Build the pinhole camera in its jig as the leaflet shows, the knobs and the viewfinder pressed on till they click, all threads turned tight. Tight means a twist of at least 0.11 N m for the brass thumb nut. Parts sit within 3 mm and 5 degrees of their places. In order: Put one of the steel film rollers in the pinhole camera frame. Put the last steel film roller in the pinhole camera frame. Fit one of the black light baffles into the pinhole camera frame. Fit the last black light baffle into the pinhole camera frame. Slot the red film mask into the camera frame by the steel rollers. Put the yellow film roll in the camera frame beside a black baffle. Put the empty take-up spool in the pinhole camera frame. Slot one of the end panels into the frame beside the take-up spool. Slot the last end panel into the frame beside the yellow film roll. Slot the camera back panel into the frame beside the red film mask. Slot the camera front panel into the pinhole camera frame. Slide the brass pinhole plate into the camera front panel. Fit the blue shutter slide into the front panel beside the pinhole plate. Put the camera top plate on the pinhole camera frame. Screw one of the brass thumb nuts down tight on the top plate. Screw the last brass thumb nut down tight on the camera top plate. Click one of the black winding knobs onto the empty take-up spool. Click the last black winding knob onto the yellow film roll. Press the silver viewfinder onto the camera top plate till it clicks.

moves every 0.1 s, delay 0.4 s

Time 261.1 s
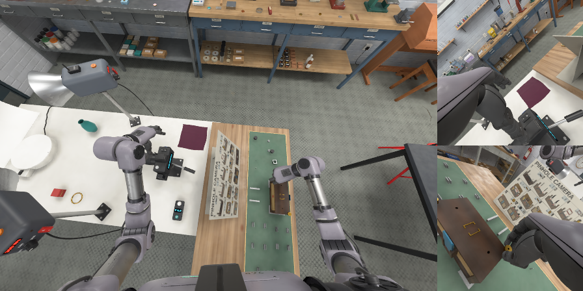C569 R581705278500600500401500490009t515534624i521558625m505558625r488542556l472540551e601640206 L430654313500600500470500405096t515512623i526395624m505394625r484394622l460398603e430648223 E497569

R499500499501550500500
R499500499501551500500
R499501500501552500500
R499500500501551499500
R499500500500551499500
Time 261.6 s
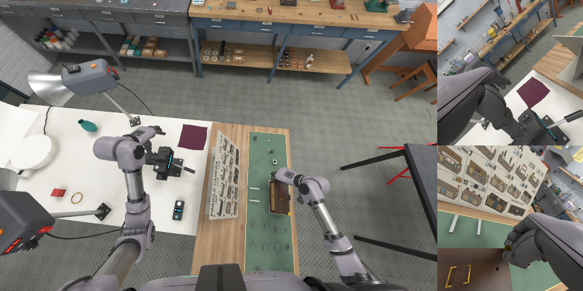C569 R581705278500600499433501574009t514534624i521558625m505558625r488542556l472540551e602636184 L430654314500600500470500405096t515512623i526395624m505394625r484394622l460398603e430648223 E497569

R499501500500552499500
R499500500500551499500
R499500500500551498500t503511497r500501500
R499501500500552498500
R499500500499551499500
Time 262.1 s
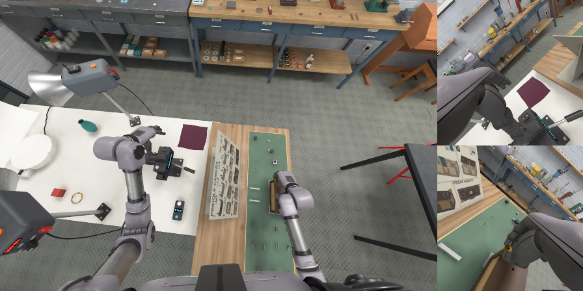C569 R581705278499600500521500598009t514534624i521558625m505558625r488542556l472540551e571644175 L430654314500600500470500405096t515512623i526395624m505394625r484394622l460398603e430648223 E497569

R500500500499552499500
R500500501499551499500
R499500501499552499500
R500500500499551499500
R500500500499551500500
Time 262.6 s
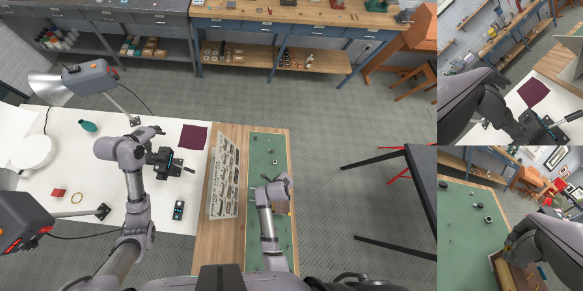C569 R581705278499600500591500541009t515534624i521558625m505558625r488543556l472540551e548649187 L430654314500600500470500405096t515512623i526395624m505394625r484394622l460398603e430648223 E497569

R500500501499552500500
R500499501498541500500
R499499500498522500500
hold
R499500500t502510497
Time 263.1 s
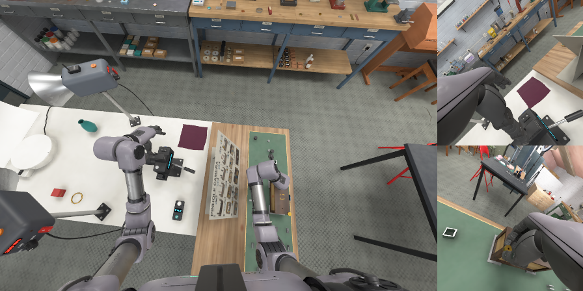C569 R581705279500600501586500450009t515534624i521558625m505557625r488543556l472540551e547651210 L430654313500600500470500405096t515512623i526395624m505394625r484394622l460398603e430648223 E497569

hold
hold
Rt501506499i500496499m500498499
R500500500500498501500t500501500i500499500m500499500
R500499500500495501500t500499500i500501500m500501500
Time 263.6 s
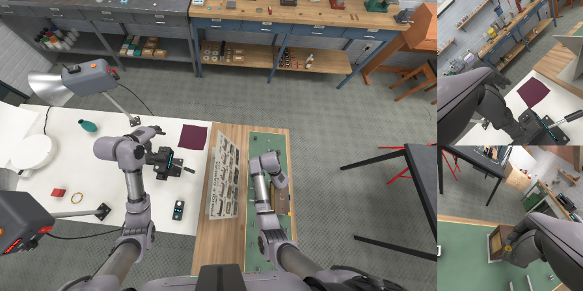C569 R581705279500600499575499434009t515534624i521558625m505557625r488543556l472540551e549651216 L430654313500600500470500405096t515512623i526395624m505394625r484394622l460398603e430648223 E497569

R500500500501491500500
R499500500501480500500t500499500i500501500m500501500
R499500500500463500500i500501500m500501500
R500500500500452500500t500495500i500504500m500505500
R500501499500448500500t500495499i501507499m500508499r500498504l500499504
R500500499501447500500r500497506
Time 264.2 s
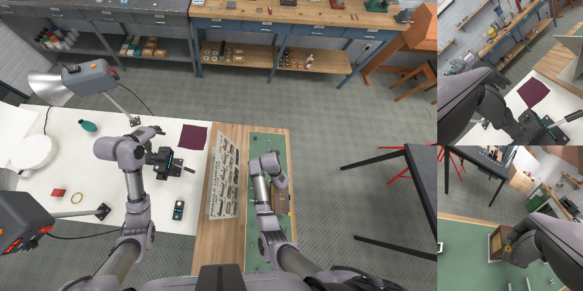C569 R581705279500600500582500443013t515532625i522560626m505559626r488543556l472540551e548651212 L430654314500600500470500405096t515512623i526395624m505394625r484394622l460398603e430648223 E497569

R500500499501447500500t500499500i500503500m500503500r500497507l500499505
R500500499501446500500r500499506l500499504
R500500499501447500500l500499504
R501499499502448500500i500499500
R501499499501448501500r500500501
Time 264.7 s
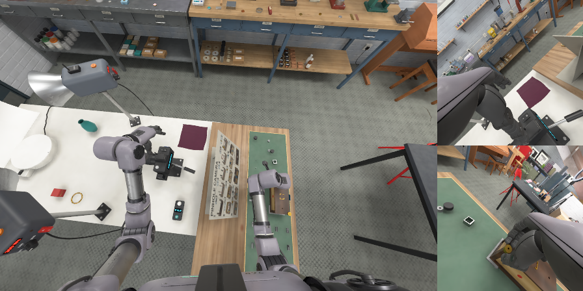C569 R580705279499600499596501528025t515527624i522567625m505567625r489540561l473539554e548649189 L430654313500600500470500405096t515512623i526395624m505394625r484394622l460398603e430648223 E497569

R501500499501447501500l500500501
R501500500501446501500
R501499500500446501500
R500499501500448502500
R500500500499448502500
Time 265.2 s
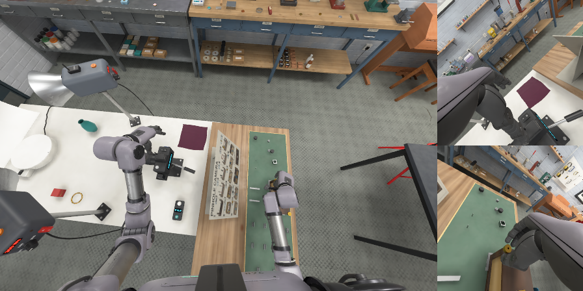C569 R581705278501600499530501595024t515527624i522567625m505567625r489540565l473538559e569644175 L430654313500600500470500405096t515512623i526395624m505394625r484394622l460398603e430648223 E497569

R501500500499448501500
R501499500499447501500
R501498501499446502500
R501499501499446502500
R500499501499446501500
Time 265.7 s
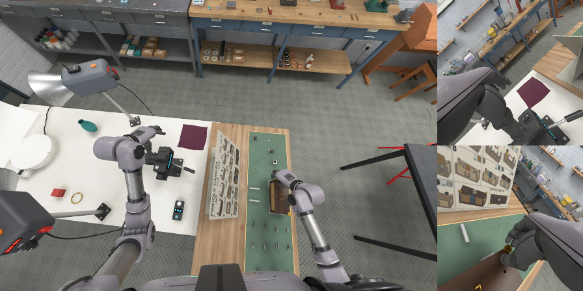C569 R581706278502600500438501578024t515527624i522566625m505567625r489540566l473538559e601636184 L430654313500600500470500405096t515512623i526395624m505394625r484394622l460398603e430648223 E497569

R499499500499446501500
R500499500498447500500
R500499501498457500500
R499499501498477500500
hold
